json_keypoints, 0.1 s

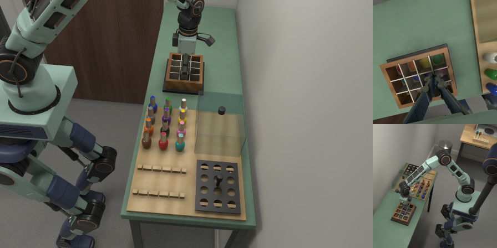R 484 248 50, 0 -1 -100, -1 -100 1, 2. Camera 482 -634 779, 2 65 -76, 100 5 7
{"arm": {"points": [484.3, 249.1, 170.1, 484.4, 259.2, 50.1, 484.3, 237.7, 50.2]}}

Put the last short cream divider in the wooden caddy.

{"arm": {"points": [484.4, 249.1, 170.2, 484.4, 266.7, 50.1, 484.2, 230.2, 50.3]}}
